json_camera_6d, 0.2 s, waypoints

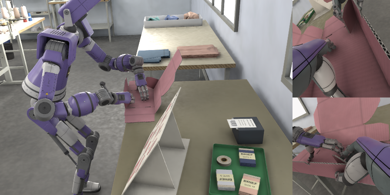R -123 6 1713, -1 17 98, 99 -12 3, 26, tips 16 35 121, 20 78 126, 4 73 124, -13 77 122. L -37 -9 1856, 7 91 41, -24 -38 89, 96, tips 15 37 105, 21 -129 107, 4 -130 108, -13 -131 105. Base. Camera 1579, -5 -90 -43
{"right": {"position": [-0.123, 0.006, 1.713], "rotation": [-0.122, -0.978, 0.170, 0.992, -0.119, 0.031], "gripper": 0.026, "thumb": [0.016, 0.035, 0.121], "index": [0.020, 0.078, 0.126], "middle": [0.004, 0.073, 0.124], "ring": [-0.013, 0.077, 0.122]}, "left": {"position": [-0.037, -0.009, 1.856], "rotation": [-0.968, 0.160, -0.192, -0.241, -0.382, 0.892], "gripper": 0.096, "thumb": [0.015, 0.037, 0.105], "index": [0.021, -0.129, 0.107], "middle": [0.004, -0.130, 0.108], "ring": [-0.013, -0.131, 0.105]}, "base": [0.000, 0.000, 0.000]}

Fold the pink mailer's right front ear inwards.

{"right": {"position": [-0.122, 0.006, 1.713], "rotation": [-0.122, -0.978, 0.170, 0.992, -0.119, 0.030], "gripper": 0.009, "thumb": [0.016, 0.045, 0.119], "index": [0.020, 0.069, 0.125], "middle": [0.004, 0.063, 0.123], "ring": [-0.013, 0.073, 0.121]}, "left": {"position": [-0.039, 0.001, 1.863], "rotation": [-0.971, 0.144, -0.189, -0.232, -0.402, 0.886], "gripper": 0.096, "thumb": [0.015, 0.035, 0.108], "index": [0.021, -0.129, 0.107], "middle": [0.007, -0.125, 0.112], "ring": [-0.012, -0.130, 0.104]}, "base": [0.000, 0.000, 0.000]}
